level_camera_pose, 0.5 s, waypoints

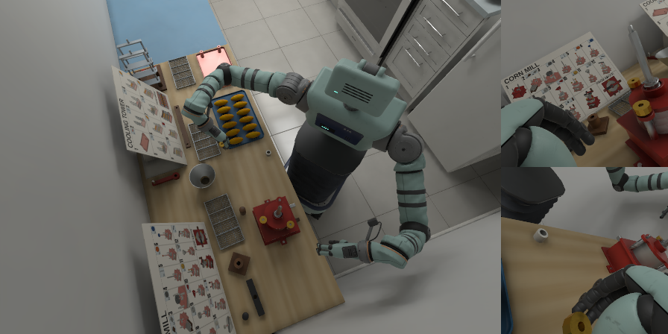R -146 939 504, -1 100 2, 80 1 -60, 19, tips 13 23 104, 18 55 105, 3 56 105. L 222 866 85, -32 91 27, 93 24 28, 32, tips 13 -17 105, 18 -62 105, 3 -61 105. Base. Camera 1047, -3 92 39, 100 3 0
R463735376499600502580501440019t500500500i500500500m500500500 L556716271468591527593524528032t500500500i500500500m500500500 B500500500

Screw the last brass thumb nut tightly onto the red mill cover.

R482728353500600501592501462006t502510498i500495499m500496498 Li500499501
